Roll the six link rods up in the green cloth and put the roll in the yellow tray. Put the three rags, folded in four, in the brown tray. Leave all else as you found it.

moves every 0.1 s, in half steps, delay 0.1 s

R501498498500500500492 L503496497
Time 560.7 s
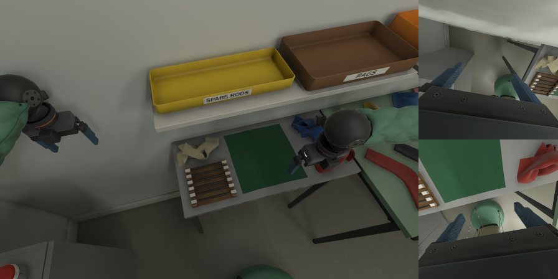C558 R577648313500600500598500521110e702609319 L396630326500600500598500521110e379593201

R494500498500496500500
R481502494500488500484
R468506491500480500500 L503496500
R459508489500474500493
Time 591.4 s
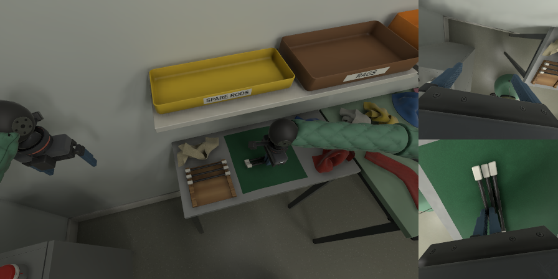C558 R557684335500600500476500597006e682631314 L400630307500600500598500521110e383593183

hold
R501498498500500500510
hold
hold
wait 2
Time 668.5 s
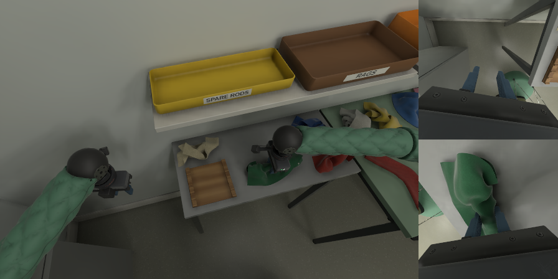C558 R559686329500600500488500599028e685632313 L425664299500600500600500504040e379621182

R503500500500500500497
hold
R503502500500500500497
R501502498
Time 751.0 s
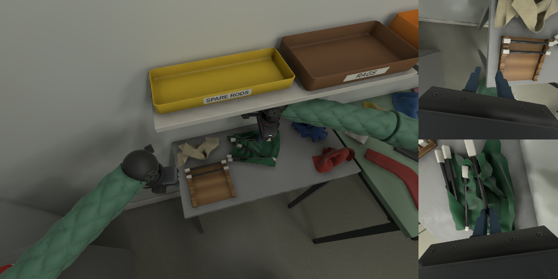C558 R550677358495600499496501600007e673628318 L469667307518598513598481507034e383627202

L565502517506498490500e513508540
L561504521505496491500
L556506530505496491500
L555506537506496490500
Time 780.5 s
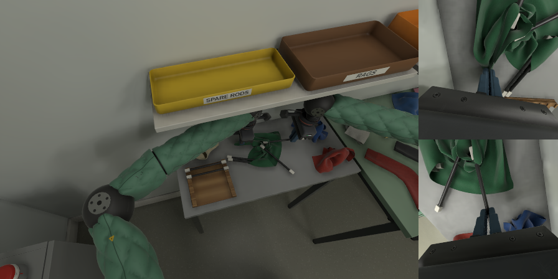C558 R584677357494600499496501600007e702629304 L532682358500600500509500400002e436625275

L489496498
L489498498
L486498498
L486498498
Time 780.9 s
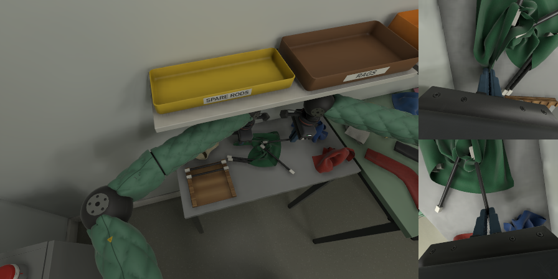C558 R584677357494600499496501600007e702629304 L531682358500600500509500400002e435625274

R501496498500500497500 L489496498
L489496498
L489498498
L489498498
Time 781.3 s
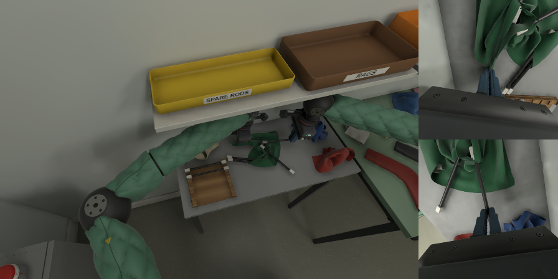C558 R584677357494600499496501600007e702629305 L530682358501600500509500400002e434625274

hold
hold
hold
hold
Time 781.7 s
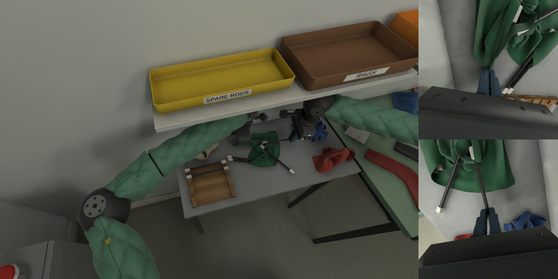C558 R584677357493600499496501600007e702629305 L530682357501600500509500400002e434625274

hold
hold
hold
hold
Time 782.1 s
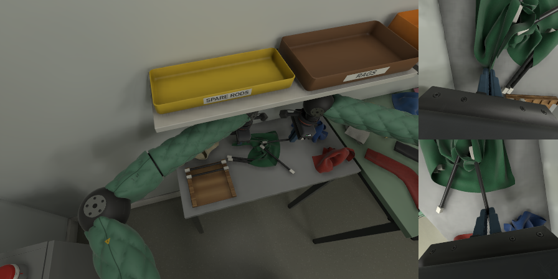C558 R584677357493600499496501600007e702629305 L530682357501600500509500400002e434625274

hold
hold
hold
hold
hold
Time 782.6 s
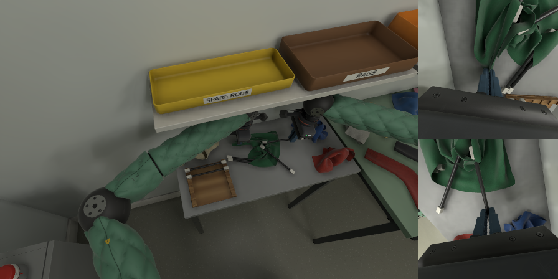C558 R584677357493600499496501600007e702629305 L530682357501600500509500400002e434625274

hold
hold
hold
hold
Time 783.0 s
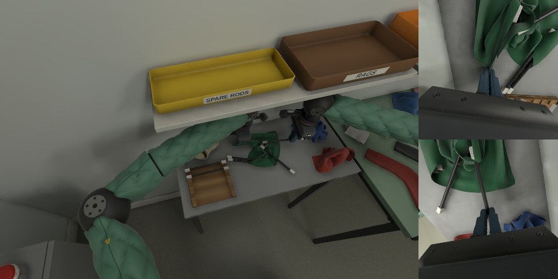C558 R584677357493600499496501600007e702629305 L530682357501600500509500400002e434625274

hold
hold
hold
hold
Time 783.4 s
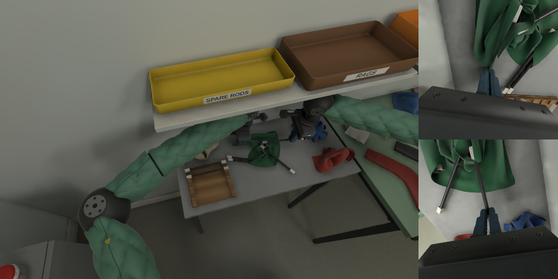C558 R584677357493600499496501600007e702629305 L530682357501600500509500400002e434625274

hold
hold
hold
hold
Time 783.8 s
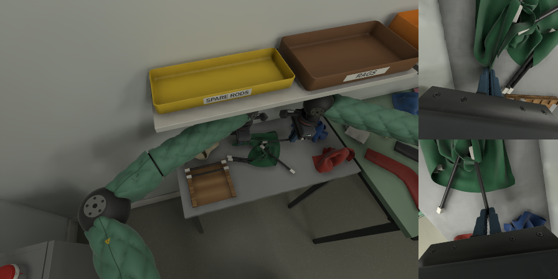C558 R584677357493600499496501600007e702629305 L530682357501600500509500400002e434625274

hold
hold
hold
hold
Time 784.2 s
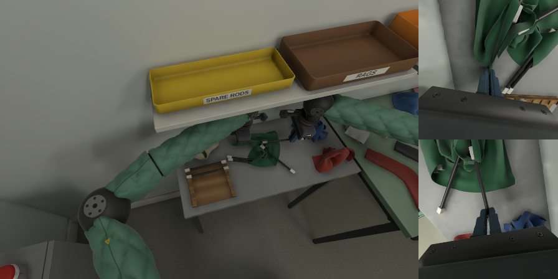C558 R584677357493600499496501600007e702629305 L530682357501600500509500400002e434625274

hold
hold
hold
hold
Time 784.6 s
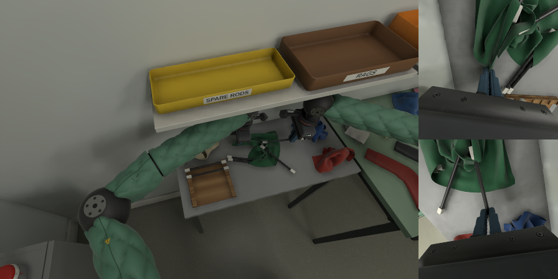C558 R584677357493600499496501600007e702629305 L530682357501600500509500400002e434625274

hold
hold
hold
hold
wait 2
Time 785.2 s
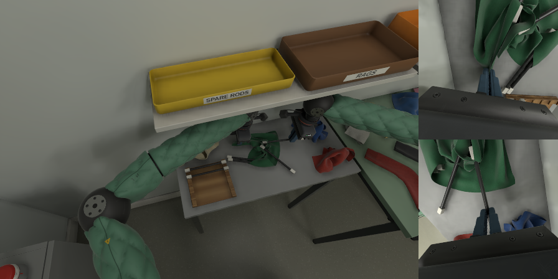C558 R584677357493600499496501600007e702629305 L530682357501600500509500400002e434625274

hold
hold
hold
hold
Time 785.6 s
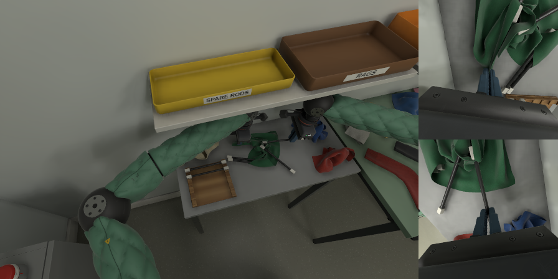C558 R584677357493600499496501600007e702629305 L529682357501600500509500400002e434625274

hold
hold
L490498499
L487498500
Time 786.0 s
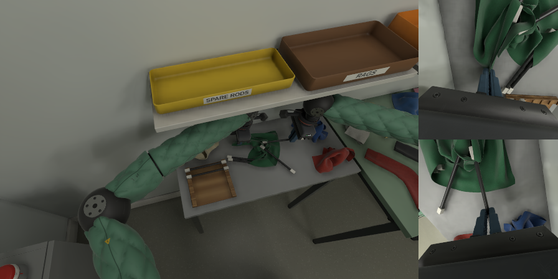C558 R584677357493600499496501600007e702629305 L529682358501600500509500400002e434625274

L486496498
L484496500
L483496498
L483498498
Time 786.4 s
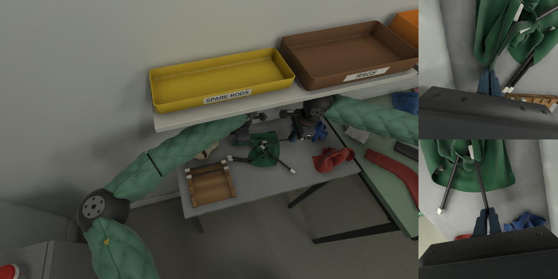C558 R583677357493600499496501600007e702629305 L529682358501600500509500400002e433625273

L480498499
R507496498
L482498500
hold
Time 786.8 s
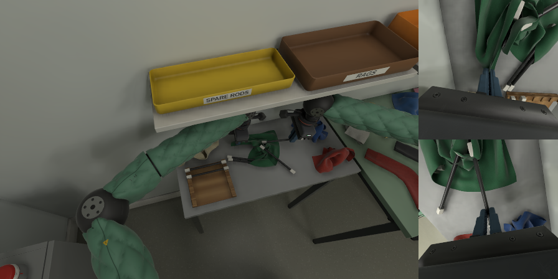C558 R584677357493600499496501600007e702629305 L528682357501600499509499400002e433625273

L484498500
hold
L486498498
hold
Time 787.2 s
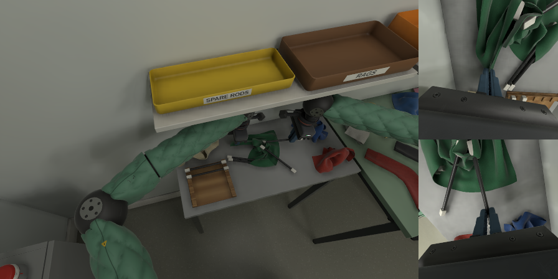C558 R583677357493600499496501600007e701629305 L527682357501600500509500400002e432625272

hold
hold
hold
hold
